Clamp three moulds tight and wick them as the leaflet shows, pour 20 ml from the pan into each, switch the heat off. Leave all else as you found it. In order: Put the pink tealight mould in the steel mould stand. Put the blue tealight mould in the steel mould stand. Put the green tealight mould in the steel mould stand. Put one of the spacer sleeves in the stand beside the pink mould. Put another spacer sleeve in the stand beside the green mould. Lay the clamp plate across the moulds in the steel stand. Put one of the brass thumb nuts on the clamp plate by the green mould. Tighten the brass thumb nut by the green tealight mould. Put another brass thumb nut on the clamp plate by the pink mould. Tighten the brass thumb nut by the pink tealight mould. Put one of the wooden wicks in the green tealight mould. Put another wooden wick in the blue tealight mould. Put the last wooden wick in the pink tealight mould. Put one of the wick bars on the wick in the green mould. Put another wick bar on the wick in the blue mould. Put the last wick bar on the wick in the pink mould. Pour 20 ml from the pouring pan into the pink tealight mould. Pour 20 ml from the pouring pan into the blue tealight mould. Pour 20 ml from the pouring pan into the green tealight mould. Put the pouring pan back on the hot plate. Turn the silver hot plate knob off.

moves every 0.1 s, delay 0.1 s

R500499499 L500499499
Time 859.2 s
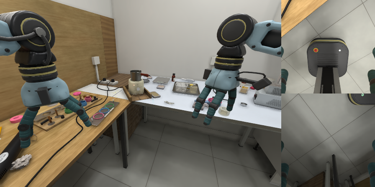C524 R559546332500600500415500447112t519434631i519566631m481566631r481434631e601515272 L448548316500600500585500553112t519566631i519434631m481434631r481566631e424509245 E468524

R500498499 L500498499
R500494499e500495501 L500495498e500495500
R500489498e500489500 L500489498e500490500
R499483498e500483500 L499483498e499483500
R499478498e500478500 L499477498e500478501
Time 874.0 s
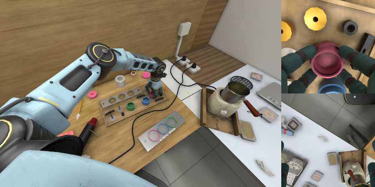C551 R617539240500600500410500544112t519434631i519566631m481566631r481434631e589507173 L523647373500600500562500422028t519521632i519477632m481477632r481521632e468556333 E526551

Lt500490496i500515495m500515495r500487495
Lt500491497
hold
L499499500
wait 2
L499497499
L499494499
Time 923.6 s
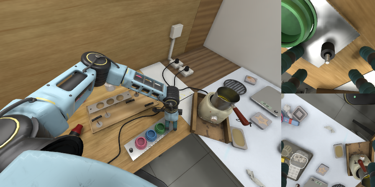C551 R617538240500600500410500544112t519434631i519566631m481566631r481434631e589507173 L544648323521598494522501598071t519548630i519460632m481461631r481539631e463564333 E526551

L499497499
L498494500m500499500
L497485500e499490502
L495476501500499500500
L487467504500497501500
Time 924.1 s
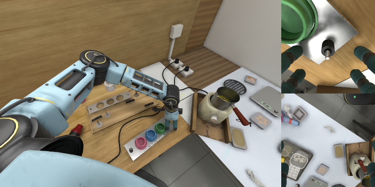C551 R617538240500600500410500544112t519434631i519566631m481566631r481434631e589507173 L544645323521598494522501598066t519541631i519459631m481460631r481540632e462563333 E526551

L477461508500495502500
L462462514501492503500
L449466520501489503500
L438475524502487504500
Re500500501 L431483526502485505500e441484493
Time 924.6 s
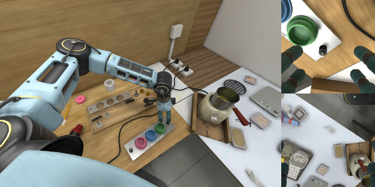C551 R617539240500600500410500544112t519434631i519566631m481566631r481434631e589507173 L530630329519598498511500599066t519541631i519459631m481459631r481540632e450553335 E526551

L428491527502485506500e441489488
L427496527501484506500e444492484
L427499527501484506500
L426500528501484506500
L426501528501484506500
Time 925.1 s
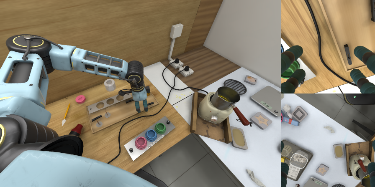C551 R617538240500600500410500544112t519434631i519566631m481566631r481434631e589507173 L500627341512599504488497599066t519541631i519459631m481459631r481540632e424548330 E526551

L426502528501484507500
L427505528500484507500
L429509527500484507500
L434514525500485506500
L442517522500487505500
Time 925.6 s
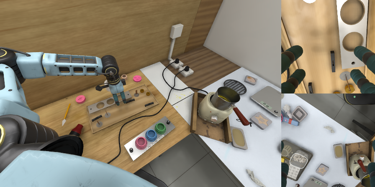C551 R617538240500600500410500544112t519434631i519566631m481566631r481434631e589507173 L470629354502600506466495594066t519541631i519459631m481459631r481540632e405550318 E526551

L455515517500490504500
L468512511500493503500
L482506506
L492503502
hold
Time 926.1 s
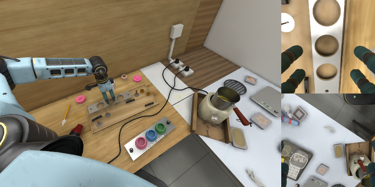C551 R617538240500600500410500544112t519434631i519566631m481566631r481434631e589507173 L455634360497600506456494589066t519541631i519459631m481459631r481540632e399552313 E526551

L499500499501500501500
hold
hold
hold
L501505499e502497504
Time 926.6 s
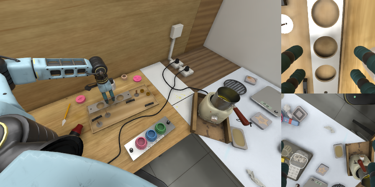C551 R617538240500600500410500544112t519434631i519566631m481566631r481434631e589507173 L454634360497600507456493589066t519541631i519459631m481459631r481540632e399552313 E526551

L501512499
L501523500
L500530500
L500531499
L500527498
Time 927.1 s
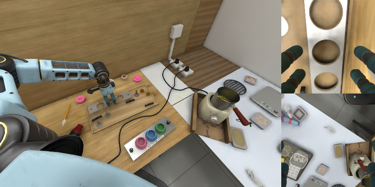C551 R617538240500600500410500544112t519434631i519566631m481566631r481434631e589507173 L454643360496600506456493589066t519541631i519459631m481459631r481540632e402553315 E526551

L500518497
L501511496
L502505494499500499500
L503502492498500498500
L504501492496500498500
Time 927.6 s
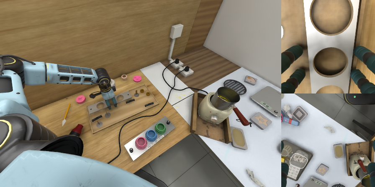C551 R617538240500600500410500544112t519434631i519566631m481566631r481434631e589507173 L455649359497600506456493589066t519541631i519459631m481459631r481541632e404555317 E526551

L504502492496500498500
L503502493496500498500r500500499
L502501494497500498500
hold
hold
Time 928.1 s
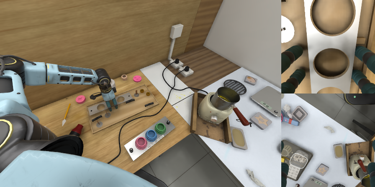C551 R617538240500600500410500544112t519434631i519566631m481566631r481434631e589507173 L456650356500600501455499590066t519541631i519459631m481459631r481541631e404555317 E526551

hold
hold
hold
hold
L501499499
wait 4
L499500500t500495500i500504500m500505500r500494501
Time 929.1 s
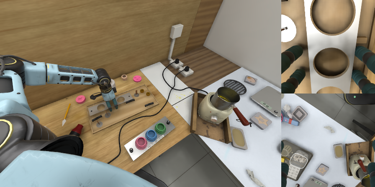C551 R617538240500600500410500544112t519434631i519566631m481566631r481434631e589507173 L457650356500600500455500590066t519541631i519459631m481459631r481542631e404555317 E526551

L498500501
L498500502t500495500
L498499502t500495500i500505500m500505500r500495500
L498499501t500495500i500505500m500501500r500495500
Lt500499500i500501500r500499500
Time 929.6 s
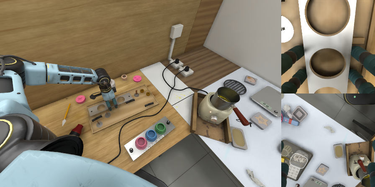C551 R617538240500600500410500544112t519434631i519566631m481566631r481434631e589507173 L456650357500600500456500590057t519536631i519463632m481463631r481536631e404555317 E526551

Lt500492499i500513498m500514498r500487498
Lt500483497i500527494m500528494r500474494
Lt500477494i500535489m500536489r500466489
Lr500466489
L500498500
L500496500
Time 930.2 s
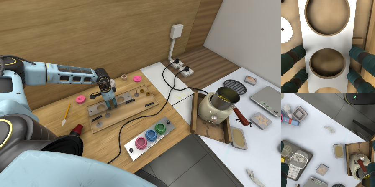C551 R617538240500600500410500544112t519434631i519566631m481566631r481434631e589507173 L456650357500600500455500590052t519533631i519465631m481465631r481534631e404555317 E526551

L500489499t500479495
L500479498500501500500
L503469496500504500500
L506463494500509500500
L512463489499517500500
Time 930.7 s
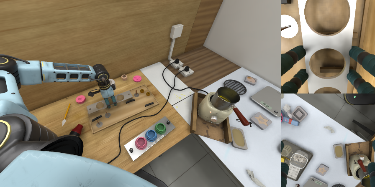C551 R617538240500600500410500544112t519434631i519566631m481566631r481434631e589507173 L457643356500600500458500591052t519533631i519465631m481465631r481534631e402554315 E526551

L518467485499525500500
L522473481500532500500
L525479479500536500500e504494506
L526483477500538500500e506494508
L526486476500539500500e510495509
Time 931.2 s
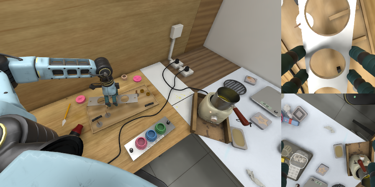C551 R617538240500600500410500544112t519434631i519566631m481566631r481434631e589507173 L465631350500600500498500600052t519533631i519465631m481465631r481534631e401552314 E526551

L526490476500539500500e511496510
L527494477499539500500e513496512
L527496477499539500500e515497514
L527498476500538500500e516497514
L526498477500538500500e517496514
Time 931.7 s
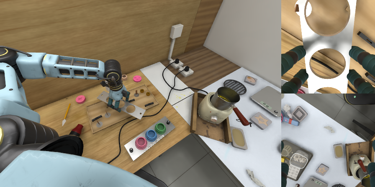C551 R617538240500600500410500544112t519434631i519566631m481566631r481434631e589507173 L476627340500600500554500584052t519533631i519465631m481465631r481534631e406550319 E526551

L526499476500538499500e519496514
L526499477499539499500
L526499476499539500500
L526499476500539500500
L527499476500538499500
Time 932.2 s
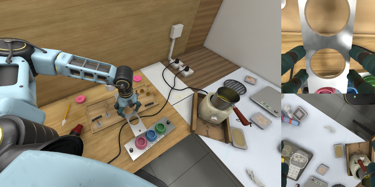C551 R617538240500600500410500544112t519434631i519566631m481566631r481434631e589507173 L488627330499600500591501541052t519533631i519465631m481465631r481534631e414548325 E526551

L527500477500538499500
L527500477500538499500e530497513
L526502477500539500500e533496513
L526504477500539500500e533497512
L526507477499539500500e536502510
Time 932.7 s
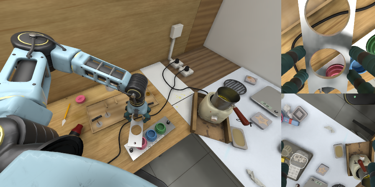C551 R617538240500600500410500544112t519434631i519566631m481566631r481434631e589507173 L500627320499600501599501484052t519533631i519465631m481465631r481534631e427547331 E526551

L526511476499538499500e535503509
L525514477499538499500
L525516478500537499500
L522519480500533499500
L518519483500527499500
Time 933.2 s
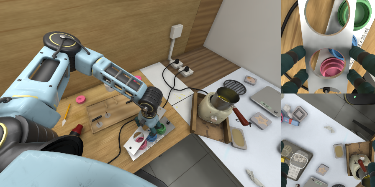C551 R617539240500600500410500544112t519434631i519566631m481566631r481434631e589507173 L511634310499600500574501433052t519533631i519465631m481465631r481534631e443549335 E526551

L512518488500519499500
L506515493500511499500
L502510497500505499500
L500505499
hold
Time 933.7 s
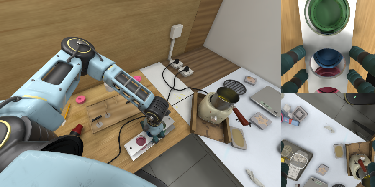C551 R617539240500600500410500544112t519434631i519566631m481566631r481434631e589507173 L515641306500600500558500418052t519533631i519465631m481465631r481534631e452553335 E526551

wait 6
L498499500
hold
hold
hold
L500501499
L500503499500501501500
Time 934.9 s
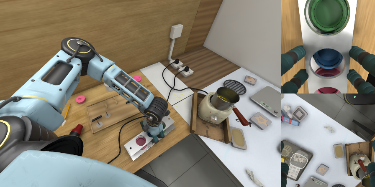C551 R617539240500600500410500544112t519434631i519566631m481566631r481434631e589507173 L515641306500600500558500418052t519533631i519465631m481465631r481534631e452553335 E526551

L500506498
L500507499
L500508499
L499508499
L498509499
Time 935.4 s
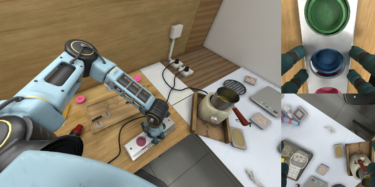C551 R617539240500600500410500544112t519434631i519566631m481566631r481434631e589507173 L515644306499600500557501418052t519533631i519465631m481465631r481534631e453555335 E526551

L498509499
L499508500
L499506500
hold
hold
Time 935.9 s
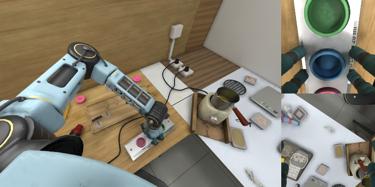C551 R617539240500600500410500544112t519434631i519566631m481566631r481434631e589507173 L515647306499600500557501418052t519533631i519465631m481465631r481534631e454557335 E526551

hold
Lt500489499i500518497m500518497r500483497
Lt500499500i500499500m500499500r500500501
Lt500502500i500498500m500498500r500502500
Lt500504500i500496500m500496500r500504500
Lt500506500i500495500m500495500r500506500
Lt500506500i500495500m500495500r500505500
Lt500504500i500498500m500498500
Lt500501500
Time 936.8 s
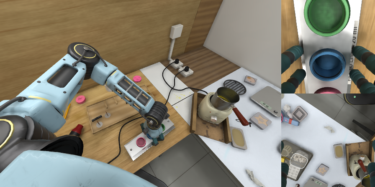C551 R617539240500600500410500544112t519434631i519566631m481566631r481434631e589507173 L515648306499600500557501418065t519540631i519459631m481459631r481540631e454557335 E526551

Li500501500
L499497500
L499492500
L499486500
L499482499
L499482499
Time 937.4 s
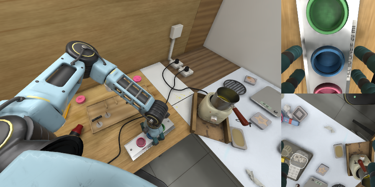C551 R617539240500600500410500544112t519434631i519566631m481566631r481434631e589507173 L515645306499600500557501418066t519541631i519459631m481459631r481541631e454556335 E526551

L499486499
hold
hold
hold
hold
L499494503t500488500i500512500m500512500r500489500
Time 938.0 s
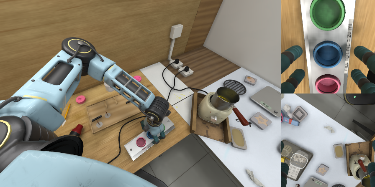C551 R617539240500600500410500544112t519434631i519566631m481566631r481434631e589507173 L515640306499600500557501418066t519541631i519459631m481459631r481541631e452553335 E526551

L498488509
L497479523t500488500i500512500m500512500r500489500
L496473538t500495500i500505500m500505500r500495500
L495473555t500496500i500505500m500505500r500494500e479482498
L494476568t500495499i500509498m500509498r500491498
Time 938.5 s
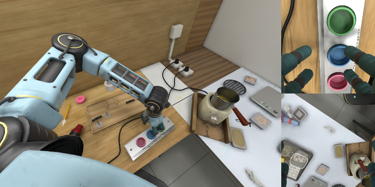C551 R617539240500600500410500544112t519434631i519566631m481566631r481434631e589507173 L515633315499600500557500418041t519528631i519471631m481471631r481530632e448550335 E526551

L494483576t500499500i500503500m500503500r500497500
L493490580r500499500
L493501581
L492509580501500499500m500499500
L493517574i500499500
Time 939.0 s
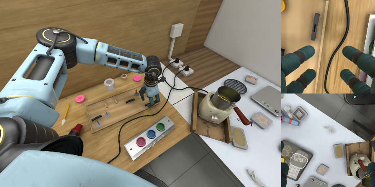C551 R617537240500600500410500544112t519434631i519566631m481566631r481434631e589506173 L513627348499600499557500418035t519526631i519475631m481475631r481526631e442546335 E526551

L494520565e521515502
L495519550
L496515534
L497510518
hold
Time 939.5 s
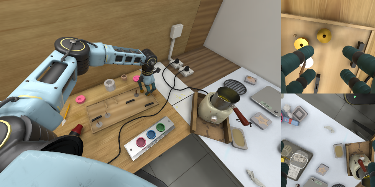C551 R617538240500600500410500544112t519434631i519566631m481566631r481434631e589507172 L511635371500600499557499418036t519526631i519474631m481474631r481526631e449553335 E526551

hold
hold
L500500500
hold
hold
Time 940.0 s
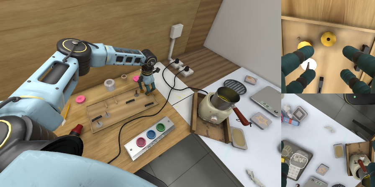C551 R617538240500600500410500544112t519434631i519566631m481566631r481434631e589507173 L511636373500600500557500418036t519526631i519474631m481474631r481526631e450554335 E526551

hold
L499505499
L498511498
L498521498
L498528498
L499529499
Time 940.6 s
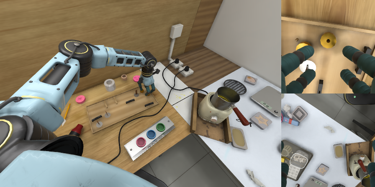C551 R617538240500600500410500544112t519434631i519566631m481566631r481434631e589507173 L511641372499600500557500418036t519526631i519474631m481474631r481526631e451557335 E526551

L499526499
L500518500
L499511499
L499505499
hold
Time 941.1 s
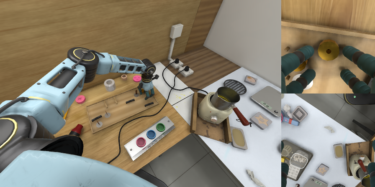C551 R617538240500600500410500544112t519434631i519566631m481566631r481434631e589507173 L510650372499600500557500418036t519526631i519474631m481474631r481526631e453561334 E526551

hold
hold
Lt500495500i500506500m500505500r500495500
hold
Lt500495500m500505500r500495500
Lt500495500i500505500m500505500r500495500
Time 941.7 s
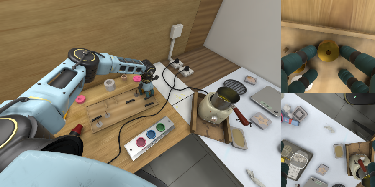C551 R617538240500600500410500544112t519434631i519566631m481566631r481434631e589507173 L510650372500600500557500418028t519522631i519478631m481478631r481522631e453561334 E526551

Lt500496499i500507498m500506498r500493498
Lt500492497i500514495m500512496r500487495
Lt500488496i500520492m500517493r500482493
Lt500488496r500486494
Lt500487496i500520492m500510496r500490496
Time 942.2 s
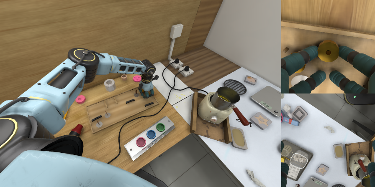C551 R617538240500600500410500544112t519434631i519566631m481566631r481434631e589507173 L510650372500600500557500418022t519519630i519481631m481492627r481507627e453561334 E526551

Lt500488496i500518493m500504499r500496499
Lt500490497i500516494m500502500r500498500
Lt500491497i500515495m500501500r500500501
Lt500493498i500513496m500499501r500501501
Li500511497m500498501r500502501
Lt500495499i500510497m500496501r500504501
L499497499t500496499i500509497m500496501r500504501
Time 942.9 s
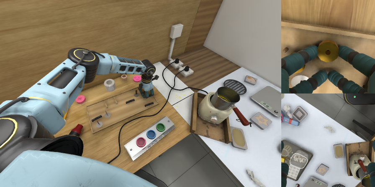C551 R617538240500600500410500544112t519434631i519566631m481566631r481434631e589507173 L510650372500600500557500418022t519519631i519480631m481492628r481508628e453561334 E526551

L500493499i500508498m500496501r500504501
L500482499
L501472497500498500500t500494499i500510497m500501500r500499500
L504462491500493500500t500493498i500512496m500503499r500497499
L509457482500487500500i500513496
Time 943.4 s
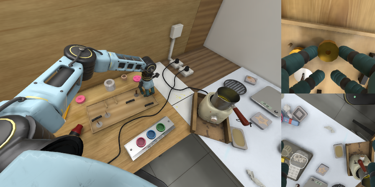C551 R617538240500600500410500544112t519434631i519566631m481566631r481434631e589507172 L511644372500600500558500419023t519520631i519480631m481488629r481511629e452559335 E526551

L516459471500478500500i500511496r500499499
L522464461500470500500t500495498i500510497m500499500r500501500
L527473454499464500500t500496499i500509498m500497501r500503501e509481500
L529481450499461500500i500508498
L530490448499460500500t500494499i500510497m500499501r500501501
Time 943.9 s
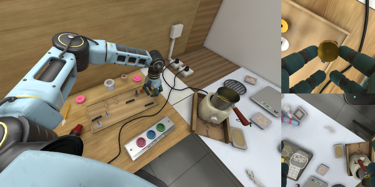C551 R617538240500600500410500544112t519434631i519566631m481566631r481434631e589507173 L520629358500600501584500446023t519520631i519481631m481489628r481510628e450549335 E526551

L530496448499460500500m500501500r500499500
L530501448499460500500t500494498
L529506448499460500500t500495498i500509497m500499500r500501500
L529513449500460500500t500496499i500507498m500498501r500503501
L528519451500461500500t500497499i500506498m500497501
